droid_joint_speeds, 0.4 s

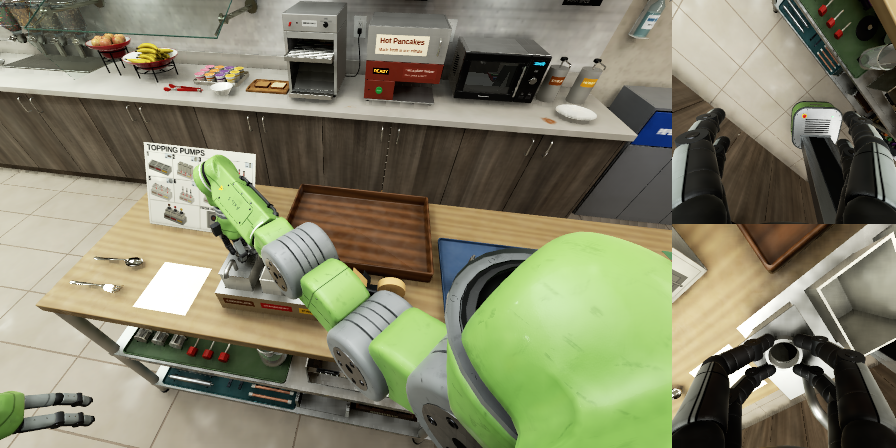R joints -6 46 35 15 141 117 -45, 680 -134 168, 0 1 -100, -98 -20 0, 19, tips 19 -17 145, 18 18 145, -18 17 145, -18 -17 145. L joints 17 -19 86 49 65 -154 138, 470 318 189, 0 0 -100, 0 -100 0, 126, tips 18 74 147, 18 -74 147, -18 -74 147, -18 74 147. Torso joints 831. Base. Head -35 45. Camera 102 -46 800, 58 -41 -71, -57 -82 0

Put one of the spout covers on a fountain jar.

[0.00, 0.01, -0.02, 0.00, 0.01, -0.02, 0.01, 0.88, 0.004, -0.053, 0.024, -0.010, 0.075, 0.035, -0.010, 0.073, 0.035, -0.010, -0.073, 0.035, 0.00, 0.00, 0.00, 0.00, 0.00, 0.00, 0.00, 0.00, 0.000, 0.000, 0.000, 0.000, 0.000, 0.000, 0.000, 0.000, 0.000, 0.000, 0.000, 0.000, 0.000, 0.000, 0.000, 0.000, 0.00, 0.00]
